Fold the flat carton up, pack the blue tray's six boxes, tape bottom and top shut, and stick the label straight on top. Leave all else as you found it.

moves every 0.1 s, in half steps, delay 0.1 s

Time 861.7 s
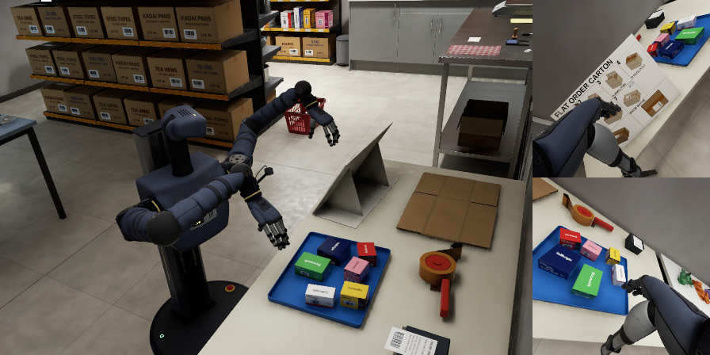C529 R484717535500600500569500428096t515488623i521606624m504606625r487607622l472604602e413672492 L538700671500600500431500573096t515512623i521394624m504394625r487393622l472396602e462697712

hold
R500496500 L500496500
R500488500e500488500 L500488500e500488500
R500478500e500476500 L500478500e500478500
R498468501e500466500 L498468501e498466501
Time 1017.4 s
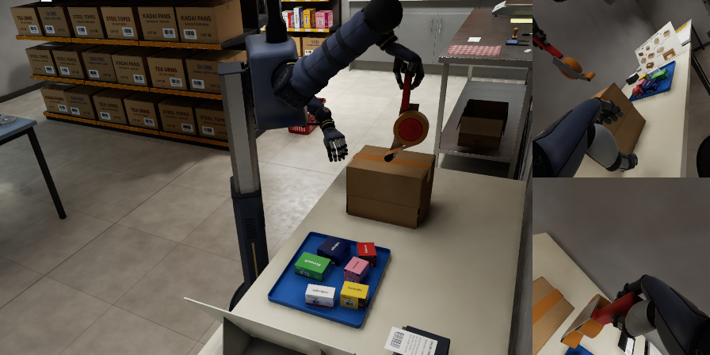C529 R602621584496597474592493462016t515531624i524562625m506563625r490543556l478541551e563556530 L549718661509588454483547587070t515496624i521410625m504411625r487410622l472409608e497646752

R555496387483494506500e471536425
R557496386483494506500e475544430
R557498386481492507500e476544439
R557498386481492507500e475538448
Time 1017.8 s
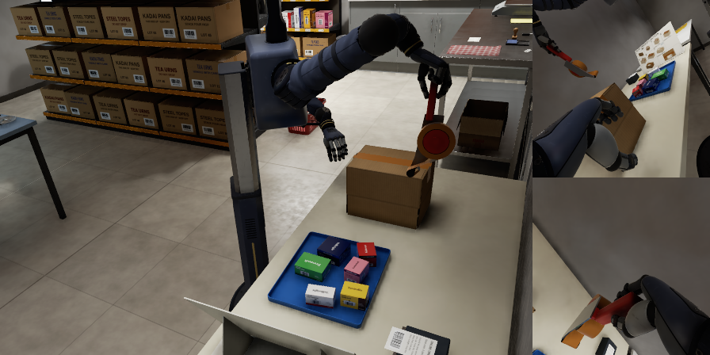C529 R614621559492593463594495468016t516532624i524562625m506563625r490543556l478541551e557565514 L549718660509588454483547587070t515496624i521410625m504411625r487410622l472409608e497646752

R558500390483494506500e476532458
R556504390483494506500e483536464
R554522395483492506500e491554465
R550548403483492506500e501568468
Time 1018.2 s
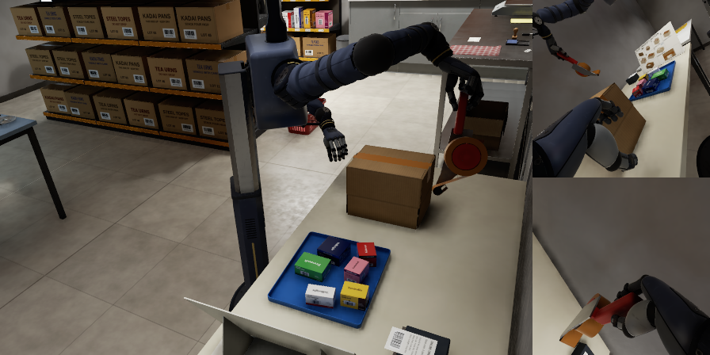C529 R626623535489587452596497473016t516532624i524562625m506563625r490543556l478541551e553575505 L549718661509588454483547587070t515496624i521410625m504411625r487410622l472409608e497646752

R541578419485494505500e509568478
R530600442486496503500e514568484
R520614467490496502500
R510620486492496501500
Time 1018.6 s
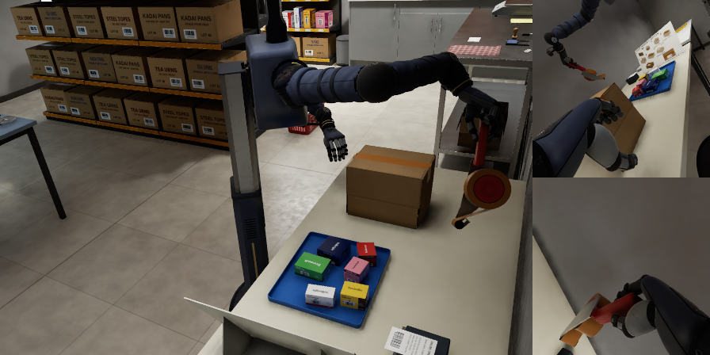C529 R633644521487582445597499476016t516532624i524562625m506563625r490543556l478541551e555589501 L549718660509588454483547587070t515496624i521410625m504411625r487410622l472409608e497646752

R504624494494498500500m500485492e523554504
R505626496496498499500
R505626496496498499500
R504626494494498500500
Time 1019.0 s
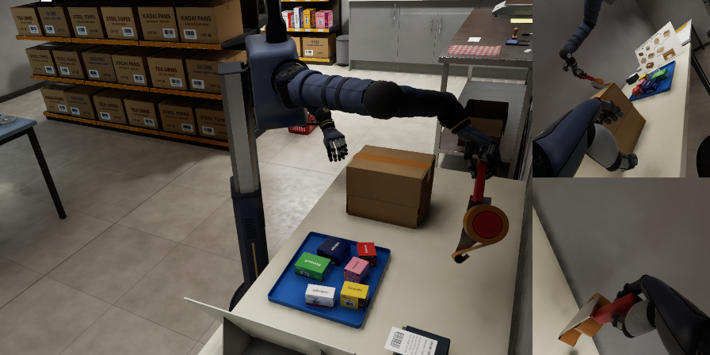C529 R634672519487580442597500477016t517531624i524562625m507563625r490543556l478541551e561600503 L549718661509588454483547587070t515496624i521410625m504411625r487410622l472409608e497646752

R503620497e530556519
R502606499496498501500
R501586502
R501566502497498499500
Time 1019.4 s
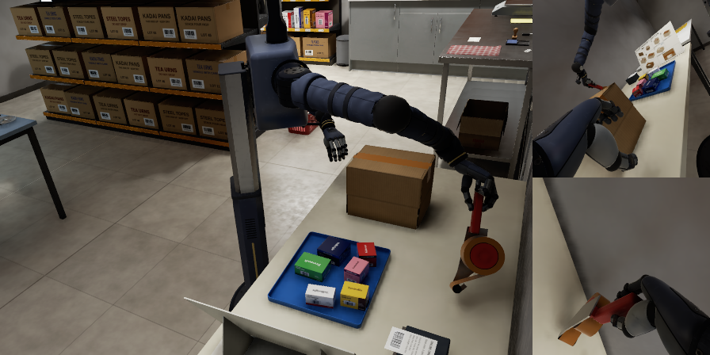C529 R635695518486579440597501478016t517531624i524562625m507563625r490543556l478541551e566611508 L549718661509588454483547587070t515496624i521410625m504411625r487410622l472409608e497646753

R499542503
R498516501
hold
hold
